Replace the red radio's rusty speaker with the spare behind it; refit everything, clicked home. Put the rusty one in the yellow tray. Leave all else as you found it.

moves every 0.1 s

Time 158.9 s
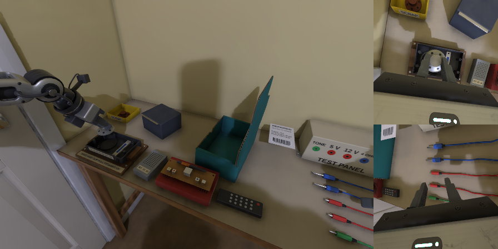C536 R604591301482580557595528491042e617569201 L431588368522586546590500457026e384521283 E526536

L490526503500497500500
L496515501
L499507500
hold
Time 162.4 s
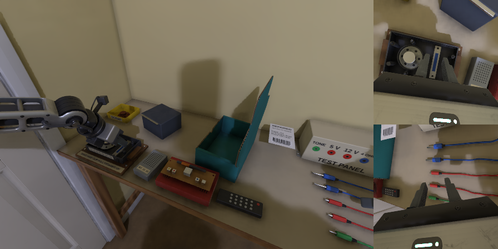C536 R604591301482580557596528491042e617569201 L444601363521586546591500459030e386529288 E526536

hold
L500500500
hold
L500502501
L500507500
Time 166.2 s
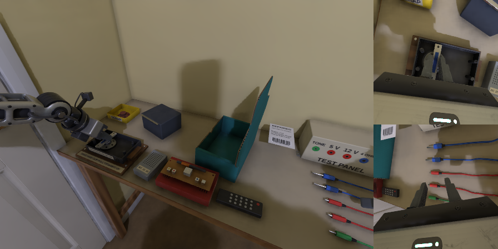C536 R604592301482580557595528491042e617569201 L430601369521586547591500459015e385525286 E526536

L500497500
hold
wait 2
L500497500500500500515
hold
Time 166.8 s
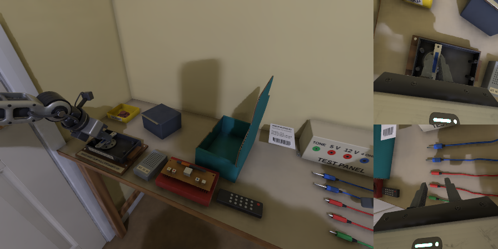C536 R604591301482580557596528491042e617569201 L430600369521586546591500459020e385525286 E526536

hold
hold
L500499499
L501489497
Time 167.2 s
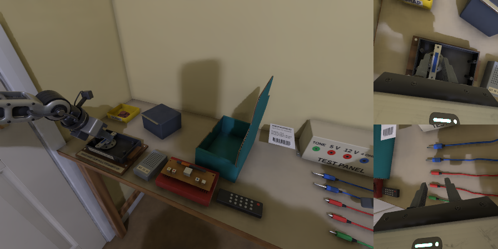C536 R604591301482580557596528491042e617569201 L430599369521586546591500459030e385525286 E526536

L504477493500500500503
L511469484e496486486
L519467475
L527469471
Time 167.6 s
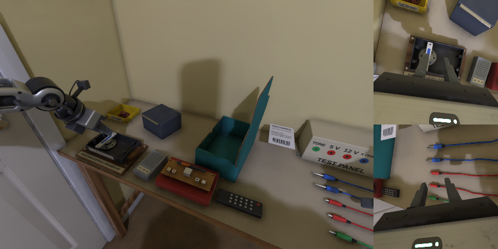C536 R604592301482580557596528491042e617569201 L434588363521586547591500459033e383519281 E526536

L534474473499500501500
L541479477
L546484481500500499500
L548488484
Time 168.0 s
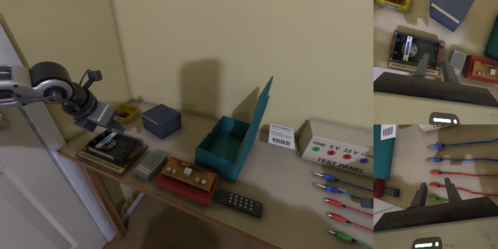C536 R604592301482580557595528491042e617569201 L451578352520586546591500459033e384521283 E526536

L549491486
L550494487
L550498486
L549504484499500501500
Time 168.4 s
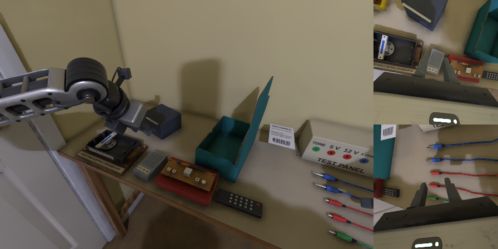C536 R604592301482580557596528491042e617569201 L473575346521586546591500459033e393542300 E526536

L548509481498500501500
L546515479498500501500e548532531
L542521477498500501500
L537526477498501501500
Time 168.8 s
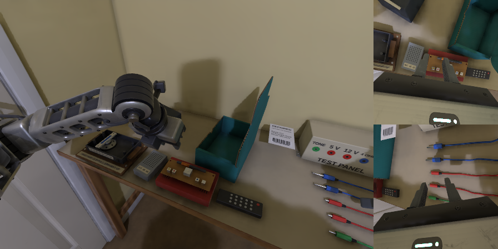C536 R604592301482580557596528491042e617569201 L492581337519588544592500460033e414558314 E526536

L531529478
L520526484
L511519491
L504511496
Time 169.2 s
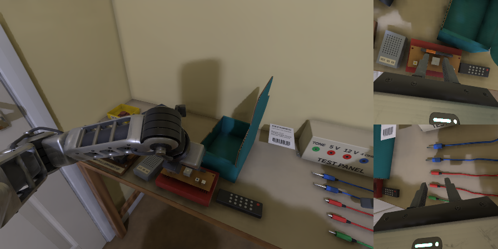C536 R604592301482580557596528491042e617569201 L502592330519588543591500459033e423566315 E526536

hold
hold
hold
L500506500
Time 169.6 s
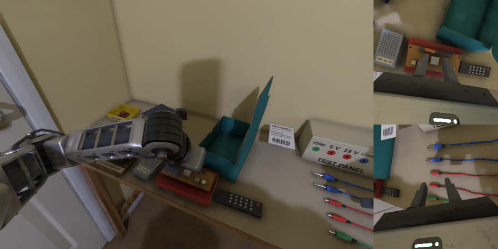C536 R604592301482580557595528491042e617569201 L502593330519588543591500459033e423567315 E526536

L500512500500499500500
L500513500
L500509499
L500505499
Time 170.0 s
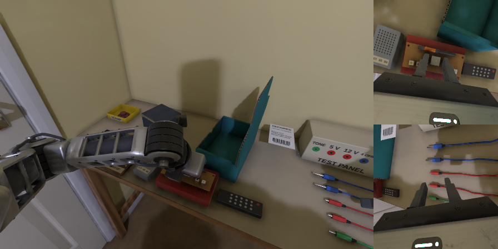C536 R604592301482580557595528491042e617569201 L502598330519588543592500460033e422568313 E526536

hold
hold
L500500500500500500467
hold
hold
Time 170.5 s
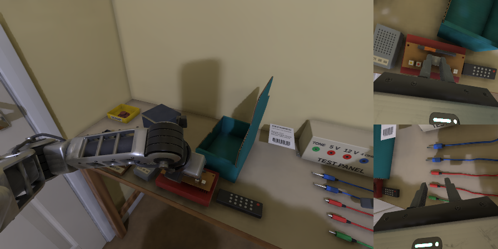C536 R604592301482580557595528491042e617569201 L502598330519588543592500460019e422568313 E526536

hold
L499498501
L497490503
L493481506
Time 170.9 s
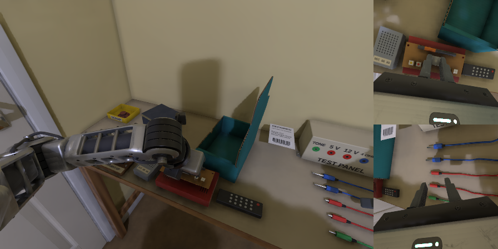C536 R604592301482580557595528491042e617569201 L501596331519588543592500460019e422567313 E526536

L482478514
L471479522
L462482524
L457486522
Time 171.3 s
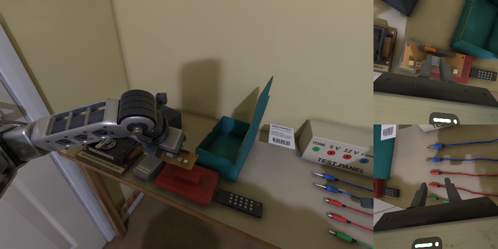C536 R604592301482580557595528491042e617569201 L488587340519588543592500460019e410558311 E526536

L454490518
L452493516
L451495515
L451497514
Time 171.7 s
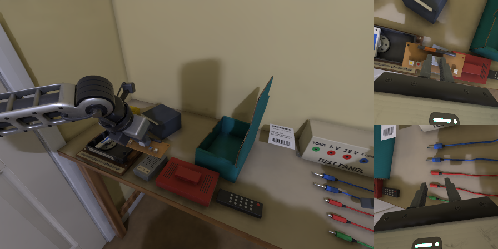C536 R604592301482580557595528491042e617569201 L467584346519588543591500460019e392541298 E526536

L452499514
L452501516
L454506520e492469476
L457510524
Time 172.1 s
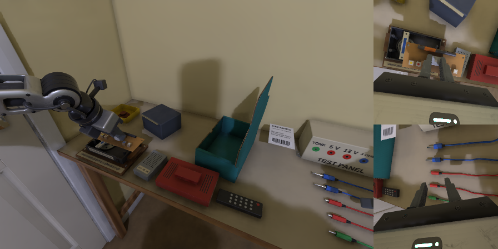C536 R604592301482580557595528491042e617569201 L447586354519588543591500460019e384522284 E526536

L465515528
L473520528
L485521521
L493518512
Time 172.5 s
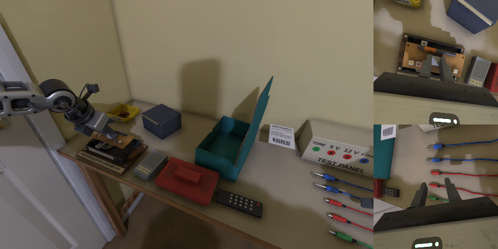C536 R604592301482580557595528491042e617569201 L437594364519588543592500460019e385524285 E526536

L498510504
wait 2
L500499500
L500500500
L500503500
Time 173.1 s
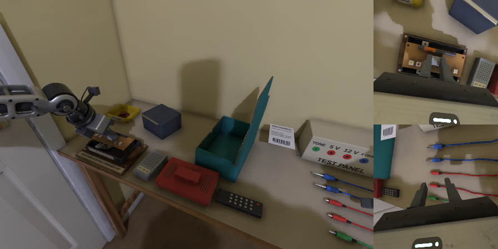C536 R604592301482580557596528491042e617569201 L437595365519588543592500460019e385525286 E526536

L500507500
L500508500
L500507500
L500505500
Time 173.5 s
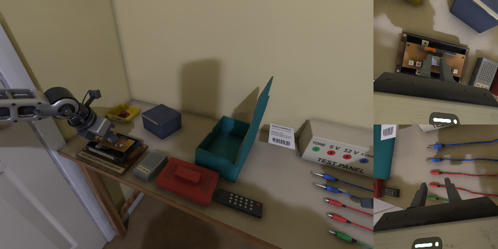C536 R604592301482580557596528491042e617569201 L437598365519588543592500460019e385526287 E526536

hold
hold
L500501500500500500514
hold
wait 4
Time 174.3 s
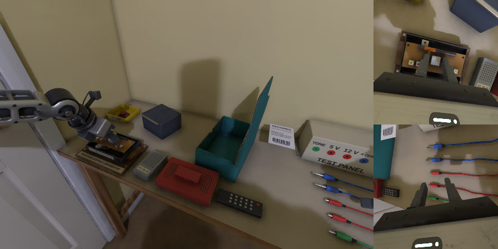C536 R604592301482580557595528491042e617569201 L437599365519588543592500460030e385526287 E526536

hold
hold
L501494500
L501484499
L508475494
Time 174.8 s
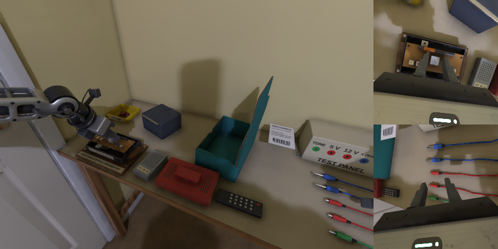C536 R604592301482580557595528491042e617569201 L437596365519588543592500460033e385525286 E526536

L520474486
L532478480500500500540
L540484478500500500540
L546490478500500500540
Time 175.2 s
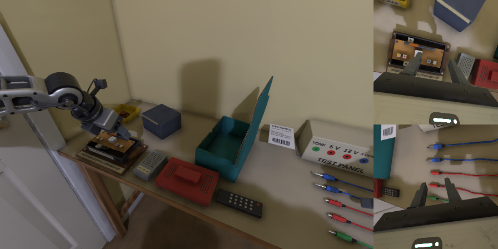C536 R604592301482580557596528491042e617569201 L449586357519588543592500460073e385526287 E526536

L548495481
L550499483
L551502485
L551503485
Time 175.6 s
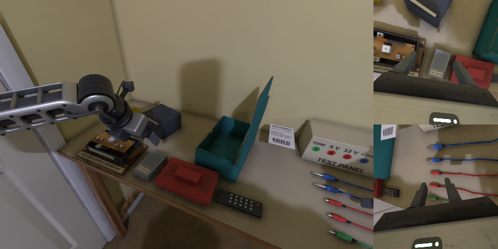C536 R604592301482580557596528491042e617569201 L471585349519588544592500460088e393544299 E526536

L550505484e540540532
L549506481501501499500
L547507478
L541510474500500500500
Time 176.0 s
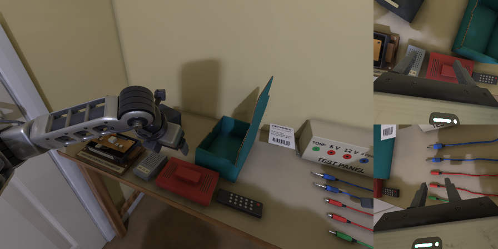C536 R604592301482580557596528491042e617569201 L492587341520587544591500459088e412560312 E526536

L533514470
L522518474
L511519484
L504514493
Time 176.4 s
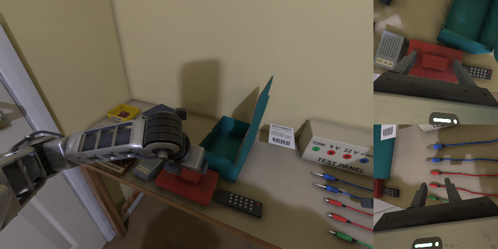C536 R604592301482580557596528491042e617569201 L502594331519588544591500460088e423568314 E526536

hold
hold
L500500500
hold
L500504500
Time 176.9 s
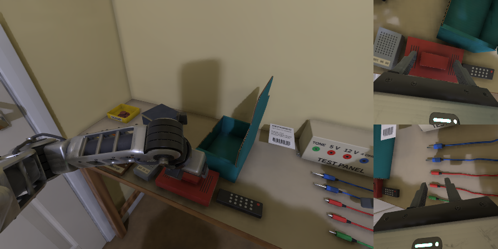C536 R604592301482580557595528491042e617569201 L502596331519588544591500459088e423569313 E526536

L500510501
L500513501
L500511500
L499507500
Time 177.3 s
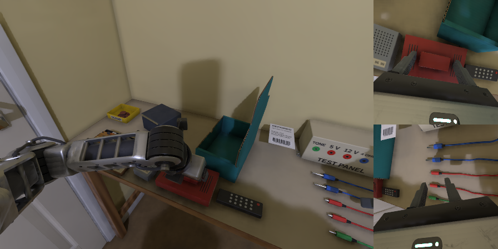C536 R604592301482580557595528491042e617569201 L502600331519588544591500459088e422570312 E526536

L499503500
L500501500
hold
L500500500500501500460
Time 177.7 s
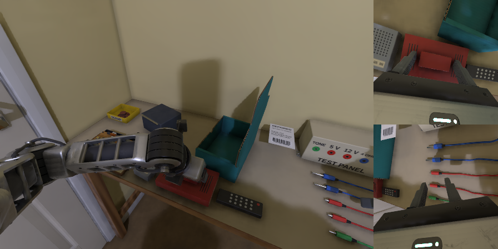C536 R604592301482580557595528491042e617569201 L502601331519588544591500459088e422570312 E526536

L500500500500501500460
L500500500500500500460
L500500500500500500490
L499493500500500500490
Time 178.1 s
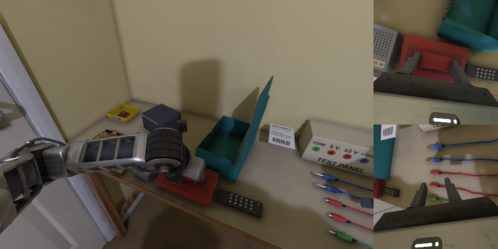C536 R604592301482580557595528491042e617569201 L502601331520588544591500459071e421570312 E526536

L497481501500500500490
L493468503
L486460504
L478458507
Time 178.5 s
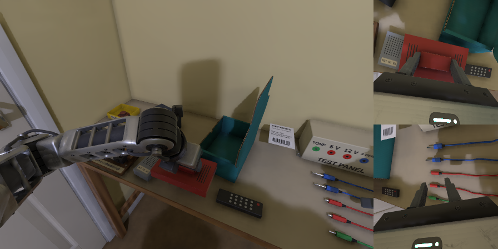C536 R604592301482580557595528491042e617569201 L499589332520588544591500459071e420565314 E526536

L471460510
L465466513
L461472515501500500500
L458480517502499499500
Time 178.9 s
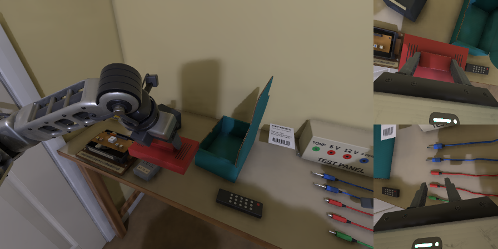C536 R604592301482580557595528491042e617569201 L484574337520587544591500459071e406553310 E526536

L455487519
L454493520501500500500
L454497520
L455501521
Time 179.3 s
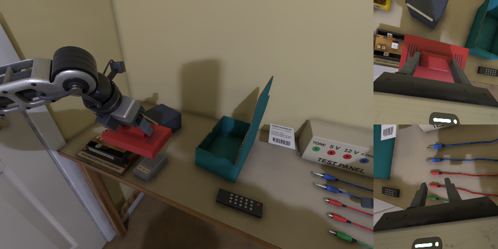C536 R604592301482580557595528491042e617569201 L465571345521587545591500459071e388533293 E526536

L455505523e487455465
L456510525499499500500
L459515527
L465521527499500501500
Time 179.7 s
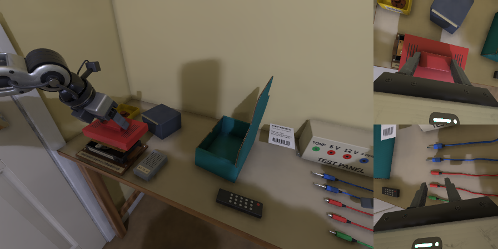C536 R604592301482580557595528491042e617569201 L446575356521587545591499459071e384519282 E526536

L471526527
L480527521
L489523513
L496514506
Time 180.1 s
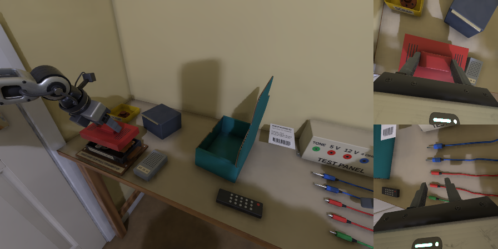C536 R604592301482580557596528491042e617569201 L437586365520588544591500459071e384522284 E526536

L500506502
hold
hold
hold
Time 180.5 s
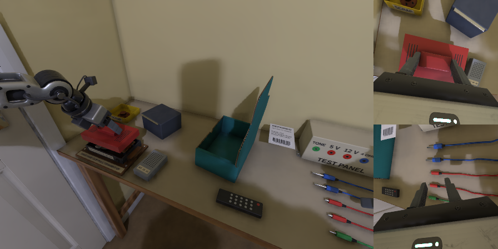C536 R604592301482580557596528491042e617569201 L437587366520588544591500459071e384523285 E526536

L500507500
L499515500
L499516500
L500511500
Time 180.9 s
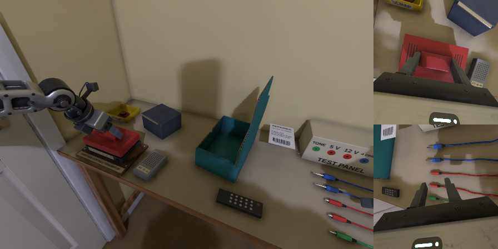C536 R604592301482580557596528491042e617569201 L437593366520588544591500459071e385524286 E526536

L500508500
L500508500
L500511500
L500514500
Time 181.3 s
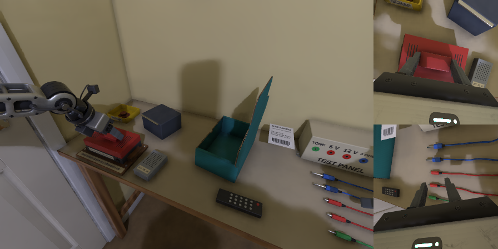C536 R604592302482580557595528491042e617569202 L437594366520587545591500459071e385524287 E526536

hold
hold
L500509500
L500505500
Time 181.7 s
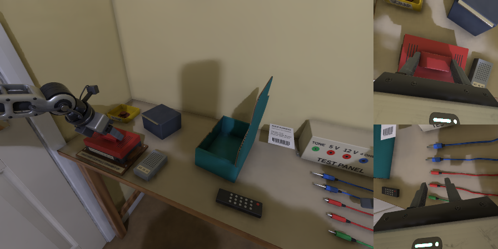C536 R604592302482580557595528491042e617569202 L437594366520587546591500459071e385524286 E526536

L500501500
L500497500
hold
hold
